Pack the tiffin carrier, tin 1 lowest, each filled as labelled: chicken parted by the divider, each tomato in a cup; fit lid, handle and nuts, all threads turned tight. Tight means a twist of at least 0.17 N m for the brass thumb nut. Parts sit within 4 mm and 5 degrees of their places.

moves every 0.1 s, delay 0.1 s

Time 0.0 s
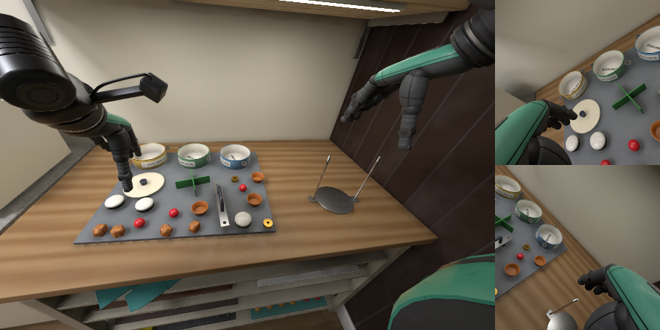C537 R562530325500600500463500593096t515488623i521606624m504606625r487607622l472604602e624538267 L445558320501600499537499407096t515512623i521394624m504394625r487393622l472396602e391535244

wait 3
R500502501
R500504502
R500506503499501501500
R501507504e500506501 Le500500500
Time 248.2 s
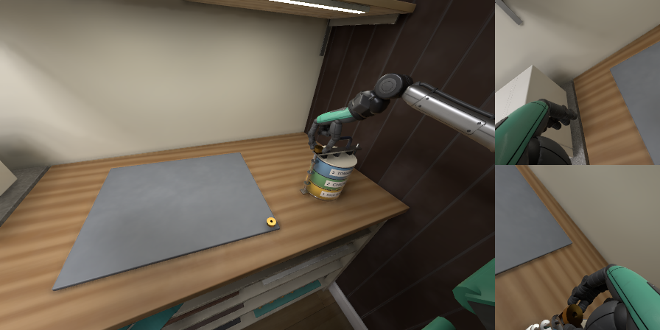C537 R563565368501600501441500581020t515529624i524564625m506564625r490540563l479539557e619536279 L392538278501600499553499415096t515512623i521394624m504394625r487393622l472396602e380533188

R501499501500557500500t501511497i499493498r500500497l500500498
R501499501500557500500r500500497l500500498
R501499501500555500500e480503532
R501499501501547500500t500512497r500501497l500501498
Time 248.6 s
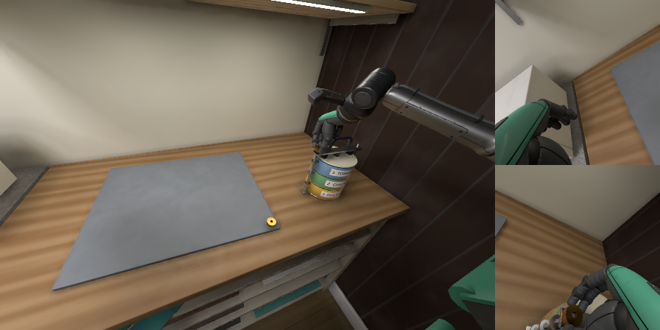C537 R563565368500600500515500599020t515529624i524564625m506564625r490540560l479539554e617537283 L392538278501600499553499415096t515512623i521394624m504394625r487393622l472396602e380533188

R501499500501536499500
R502499500500520500500
R502499500499508500500
Ri499495499r499501499l500501499
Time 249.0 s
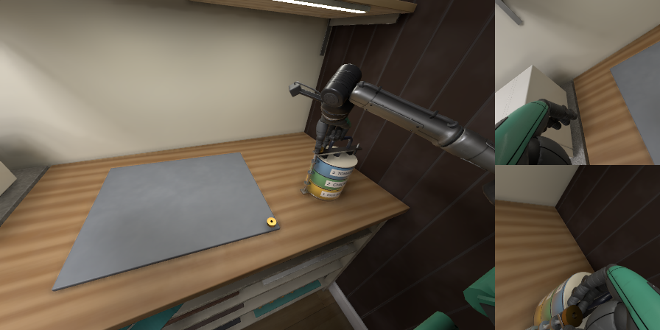C537 R563565368500600501562500579020t515528625i524563625m506563625r491541557l479540552e610538292 L393538278501600499553499415096t515512623i521394624m504394625r487393622l472396602e380533188

hold
hold
R501499500500498500500t500507498i499497499m500498499
R501499500500495500500t499500500i500500499m500499500r501499500l500499501
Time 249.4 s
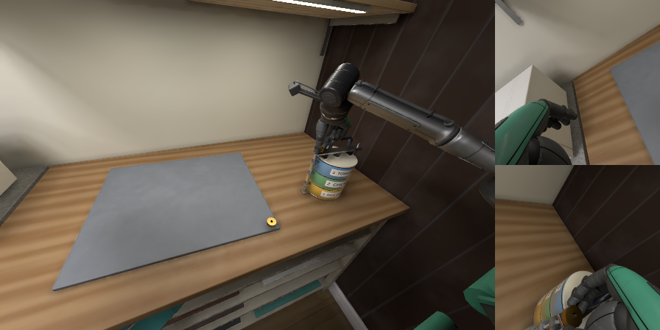C537 R563565368500600500562500578020t515528625i524563626m506563625r490541556l478541551e609538293 L393538278501600499553499415096t515512623i521394624m504394625r487393622l472396602e380533188

R501499500500489500500t500499500i500501500m500501500
R501500500500482500500t500499500i500502500m500502500
R501500500500467500500t500499500i500502500m500503500
R500500499499453500500t499498500i500503500m500503500
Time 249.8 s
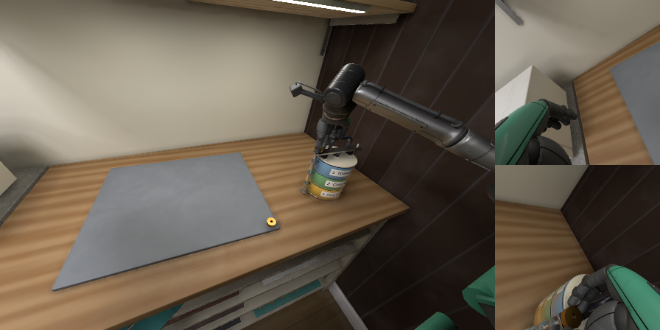C537 R563565368500600501552499586024t515525625i524565625m506564625r491540557l478540552e611537290 L392538278501600499553499415096t515512623i521394624m504394625r487393622l472396602e380533188

R500500499500445501500t499497500i500503500m500503500
R500500499500443501500i500503500m500503500r500500501
R500499500500442501500t500499500r500499502l501500502
R499499501500442501500t500501500r499500505l501499505
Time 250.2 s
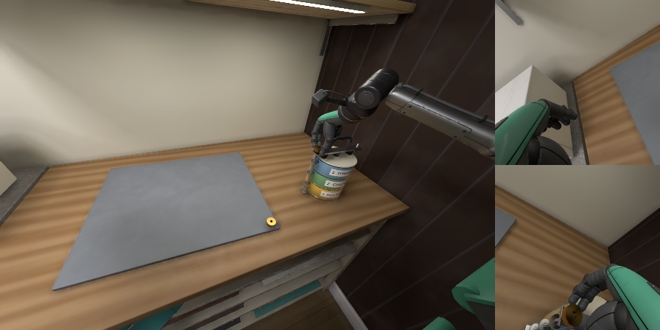C537 R563565368501600500477501597030t515523625i524568625m506568625r491540557l478540552e619536279 L392538278501600499553499415096t515512623i521394624m504394625r487393622l472396602e380533188

R499499501501443502500m500501500r499500504
R500499500501443502500r499502505
R500499500501443501500r500501504l500500502e484502528
R500499500500445501500l500500502
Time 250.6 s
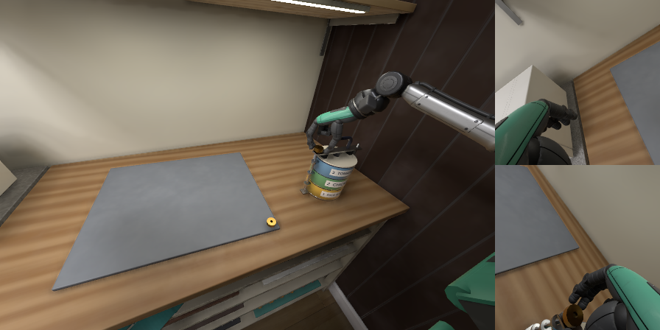C537 R563565368501600500420501561030t515524625i524569625m506569625r490540562l479539557e617537282 L392538278501600499553499415096t515512623i521394624m504394625r487393622l472396602e380533188

R499499501500453501500r500500502
R499500500500464500500l500500502
R500500500501480500500r500499501
R500499499500492500500
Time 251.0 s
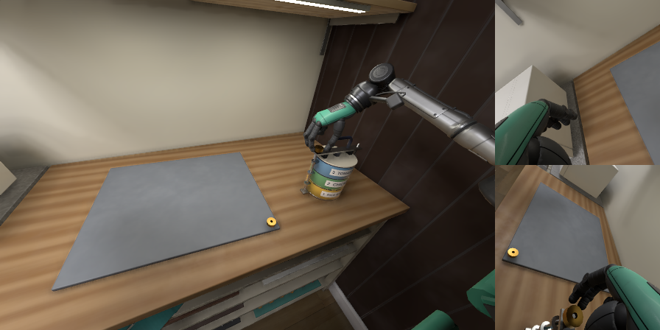C537 R562565367499600500400499500030t515524625i524569625m506569625r490541565l478539559e608537294 L392538278501600499553499415096t515512623i521394624m504394625r487393622l472396602e380533188

hold
hold
hold
R500500500500502500500t500507500i500495500m500495500
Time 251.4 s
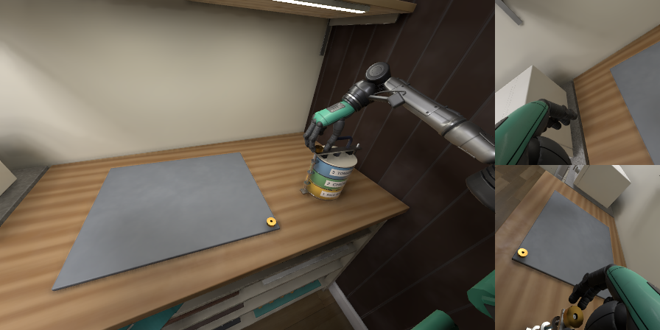C537 R562565367499600500400499493030t515524625i524569625m506569625r490540566l478539560e606537296 L392538278501600499553499415096t515512623i521394624m504394625r487393622l472396602e380533188

R500500500500505500500
R501500500500511500500t500507500i500495500m500495500
R500500500501519500500t500501499i500495500m500494500
R500500500500533499500t501504499i499500500m500499499
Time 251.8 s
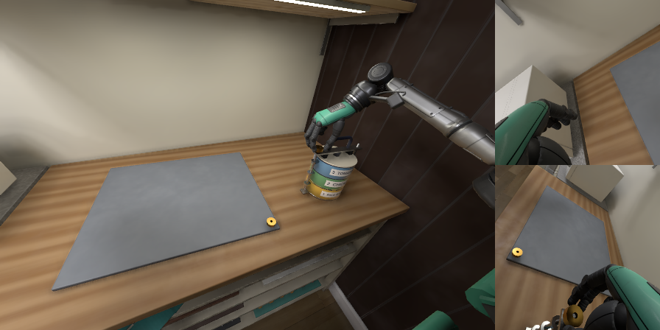C537 R562565367499600500400499503022t514528625i524565625m506566626r490540566l478539560e608537294 L392538278501600499553499415096t515512623i521394624m504394625r487393622l472396602e380533188

R500500500500547499500t501508498i499498499m500497498l501500499
R501500500500554500500t502514497i499497499m500496498r500500497l501500497
R501500500501556501500t501515496i499495498m500494498
R500500500501556501500i499494498r500500497
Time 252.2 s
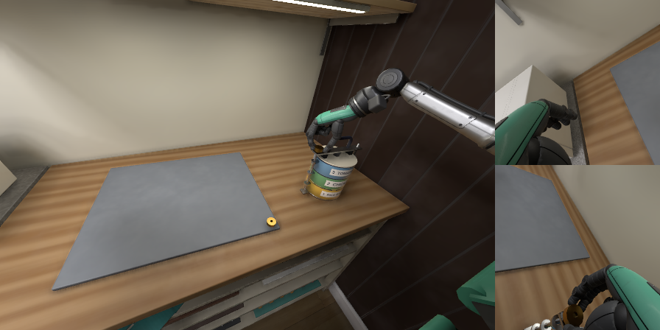C537 R563565368501600500421500561021t515529625i524565625m507565625r490540564l479539558e616537283 L392538278501600499553499415096t515512623i521394624m504394625r487393622l472396602e380533188

R500500501500556501500r500500497l501500497
R500500501500556500500
R501500502500556500500t501512497r500500497
R501499502500557500500r500500497l500500498
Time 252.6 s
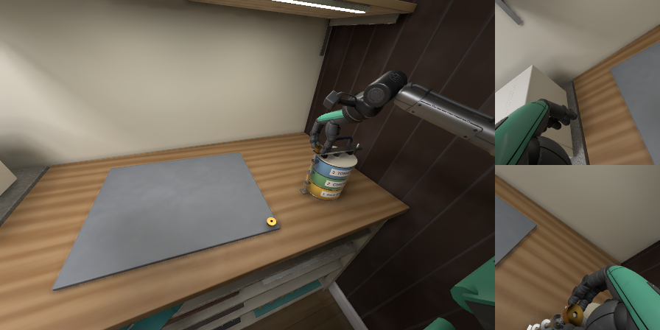C537 R563565368500600500495500600020t515529625i524564625m507565625r490540561l479539555e618536280 L392538278501600499553499415096t515512623i521394624m504394625r487393622l472396602e380533188

R502499502500555500500e480503532
R502499501500547500500m499494498r500501497l500500498
R502499501500536499500
R502499500500521499500
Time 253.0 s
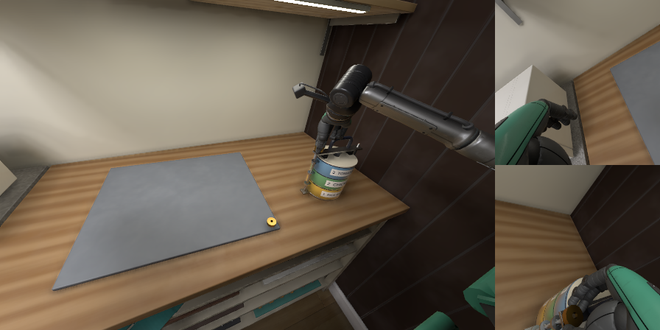C537 R563565367499600501555500583021t515528625i524564625m506564625r491540557l479539553e611537291 L393538278501600499553499415096t515512623i521394624m504394625r487393622l472396602e380533188

R502499500500509499500t500514496r499501499l500501499
hold
hold
Ri500496499r500502499l500501499
R503499500499499500500t500507498i500498499m500497499r500501500
